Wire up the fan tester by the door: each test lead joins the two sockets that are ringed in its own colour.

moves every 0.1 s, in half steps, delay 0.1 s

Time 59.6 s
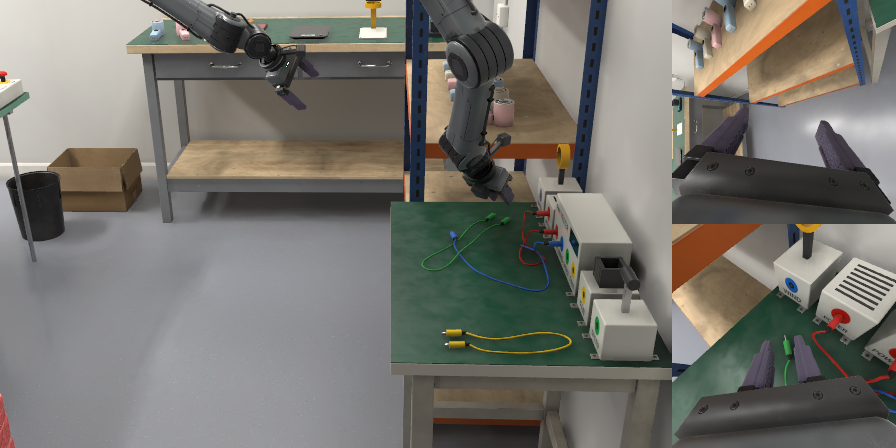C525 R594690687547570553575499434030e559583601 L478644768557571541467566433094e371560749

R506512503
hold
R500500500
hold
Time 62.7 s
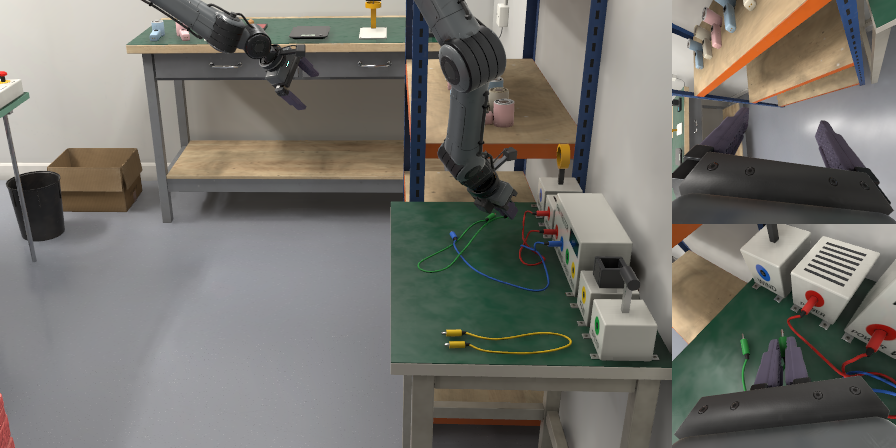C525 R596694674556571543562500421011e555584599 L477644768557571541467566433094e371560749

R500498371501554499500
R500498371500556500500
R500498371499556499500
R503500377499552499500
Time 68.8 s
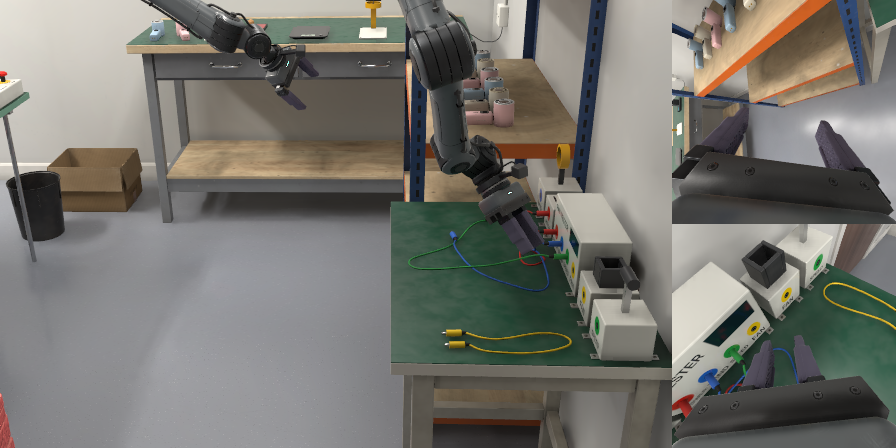C525 R592682606547573450426501432030e538578580 L478644768557571541467566433094e371560749

R464494463501554501500
R464496463501554501500
R464498463501554501500
R461498463500554500500
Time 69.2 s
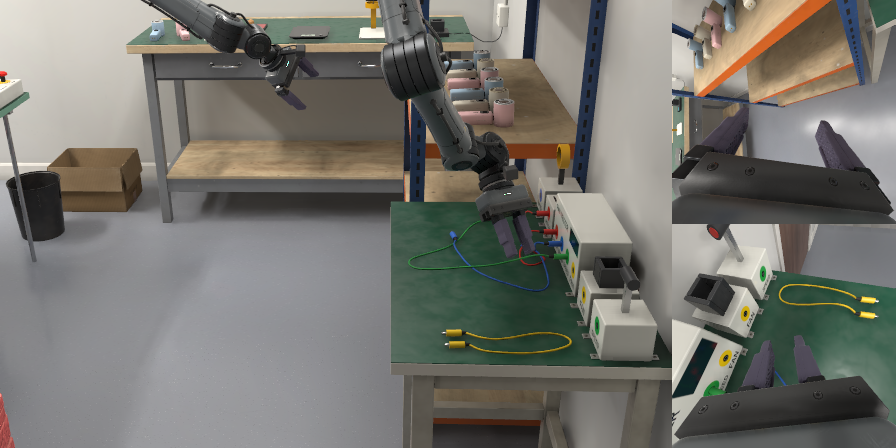C525 R583681597522574436405500468030e526583582 L478644768557571541467566433094e371560749

R462498464501554499500
R464500466503552500500
R462504467503552500500
R462504467500554500500
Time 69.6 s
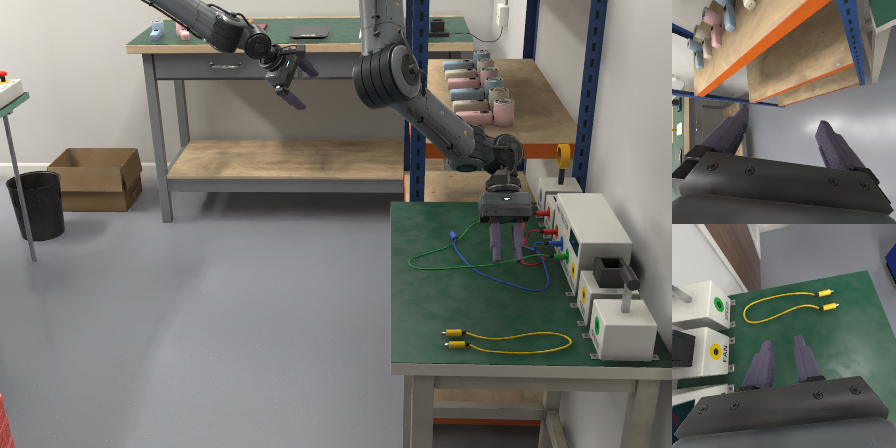C525 R575681589494575435400500509030e516589588 L478644768557571541467566433094e371560749

R464506469500554500500
R465506470501554499500
R463508471501554499500
R466510471501552499500
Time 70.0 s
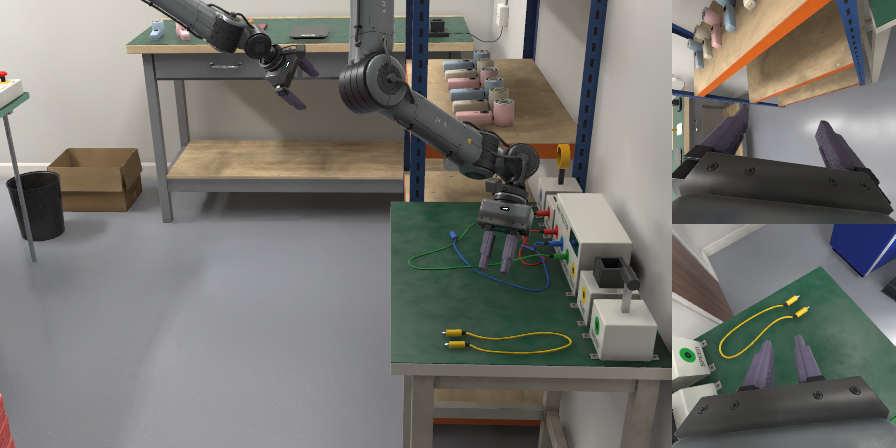C525 R566682582469576444413500549030e511594597 L478644768557571541467566433094e371560749

R466510471501552499500
R466512471501554499500
R466512471500554497500
R468512473500554497500
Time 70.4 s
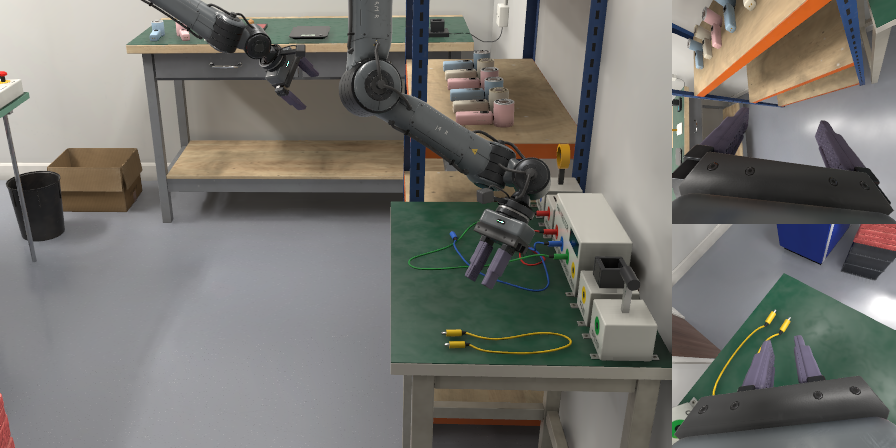C525 R558685576449577462440500580030e511598605 L477644768557571541467566433094e371560749

R468514473501552499500
R469516474501552499500e542506520
R473518476499548499500
R480522480499540499500
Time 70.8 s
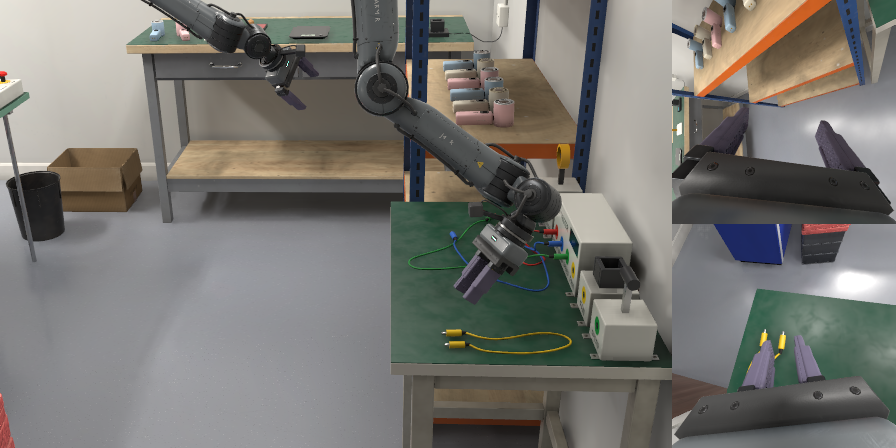C525 R551688570440579486477500597030e517600610 L477644768557571541467566433094e371560749

R486524486500528500500
R493520493500514500500
R500512497
R500506500
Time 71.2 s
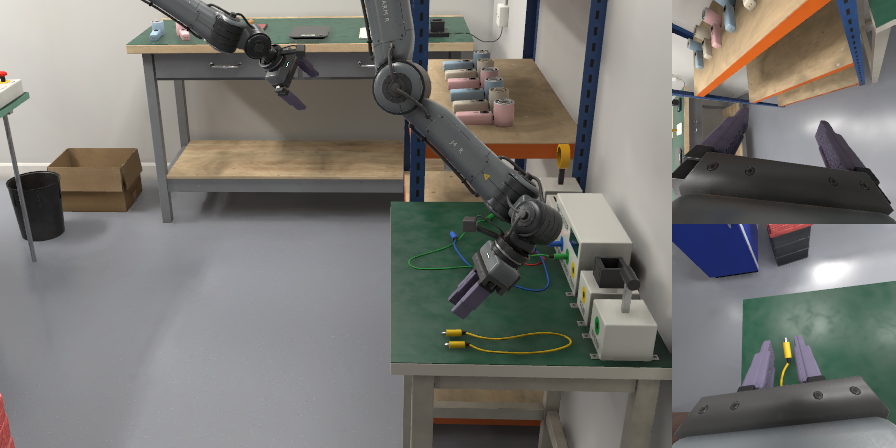C525 R548693567438579500500500600030e526599612 L478644768557571541467566433094e371560749

hold
hold
hold
hold
R500508500500500500495
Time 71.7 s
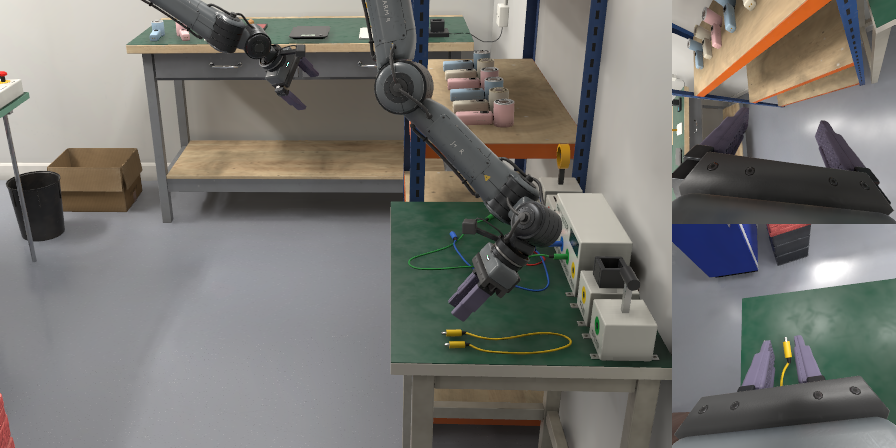C525 R548693567438579500499500600030e527599612 L478644768557571541467566433094e371560749

R499520501
R500530500
R500538500
R500536500
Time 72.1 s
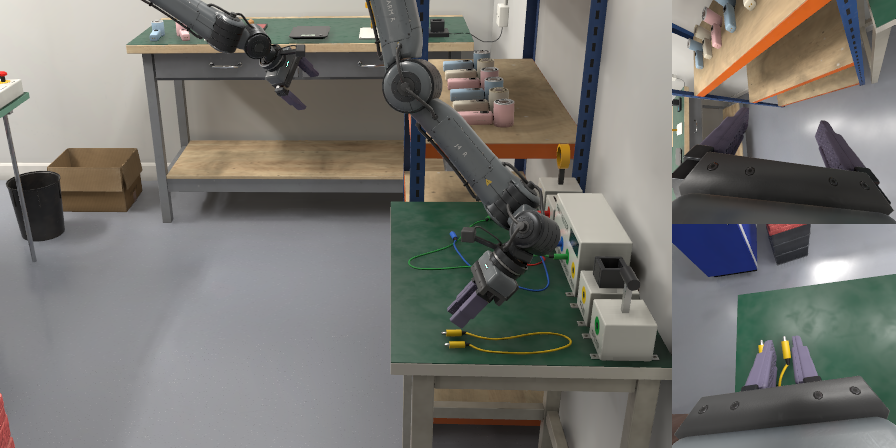C525 R547699567438579500499500600025e531599612 L477644768557571541467566433094e371560749

R501532501
R500522500
R501510499
R500504500
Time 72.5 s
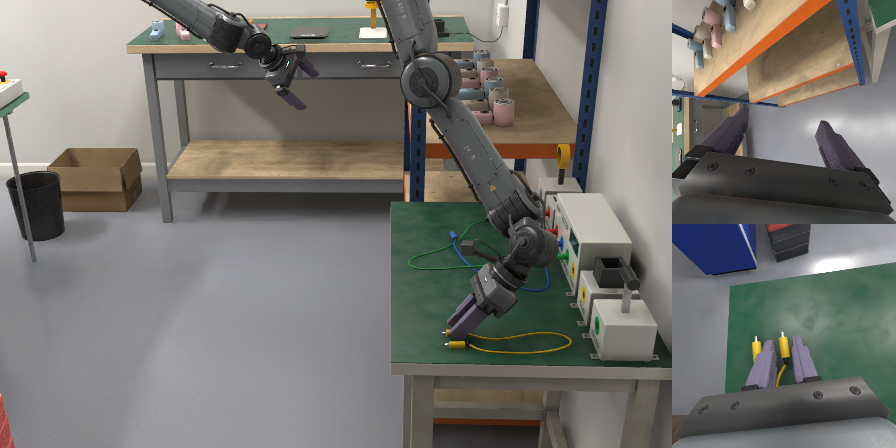C525 R547704567438579500499500600025e539596611 L478644768557571541467566433094e371560749

hold
R501502501500500500475
hold
hold
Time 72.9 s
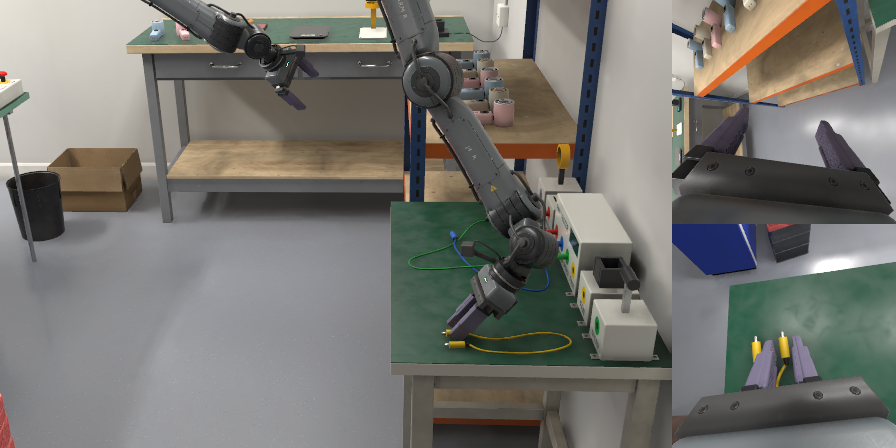C525 R547705567438578500499500600025e540596610 L477644768557571541467566433094e371560749

hold
hold
hold
R499502501
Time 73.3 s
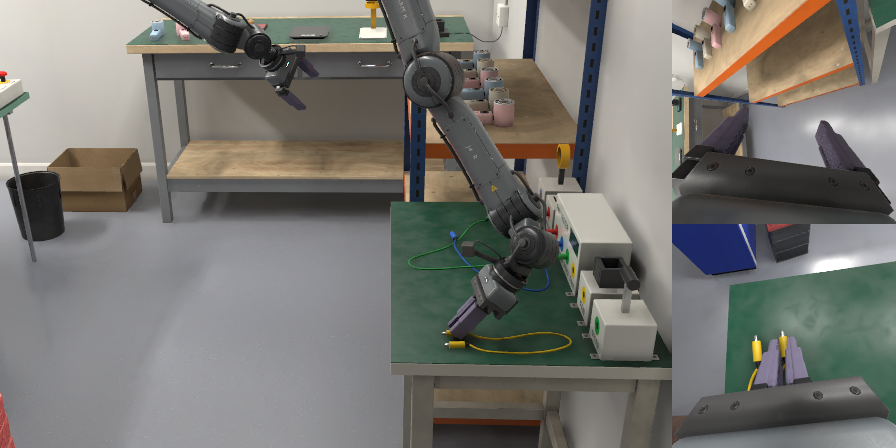C525 R548705567438579500500500600011e540596610 L478644768557571541467566433094e371560749

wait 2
R499490501
R499478501
R500462500500496500500
R504454501500488500500
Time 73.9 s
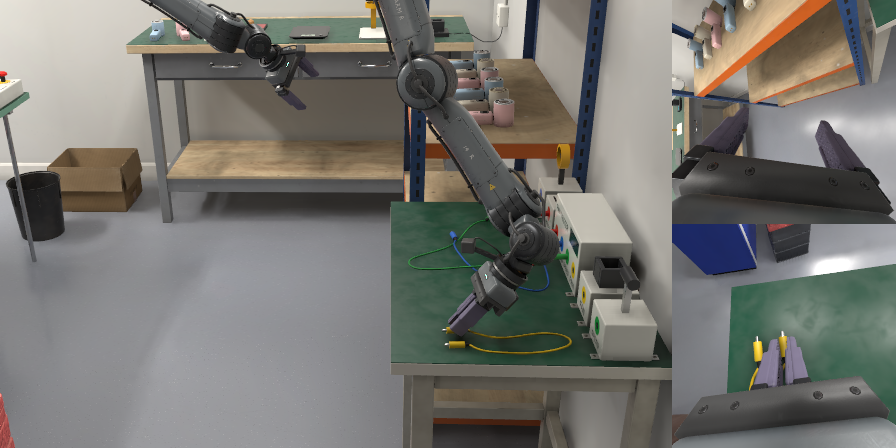C525 R548702567438579500499500600011e536598612 L478644768557571541467566433094e371560749

R510464510500474500500
R517478517500460500500
R522490520500450500500
R525498520499446501500
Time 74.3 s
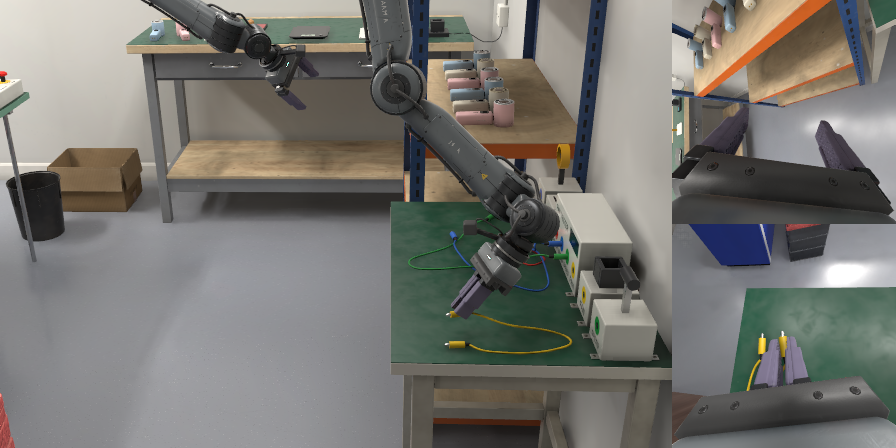C525 R550694569440579488480500598011e523600613 L478644768557571541467566433094e371560749

R527500519499444501500
R530500519500442500500
R530500519503442500500
R530500521501444501500e476494484
